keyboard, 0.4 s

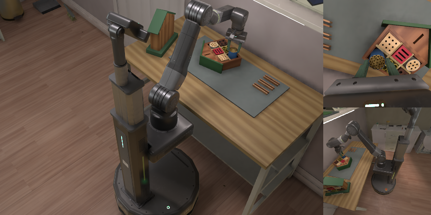R 419 1267 1568, 0 100 0, -92 0 40, 49. Base. Camera 1387, 0 75 66, 100 0 0

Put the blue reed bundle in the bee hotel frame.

> f30 x5
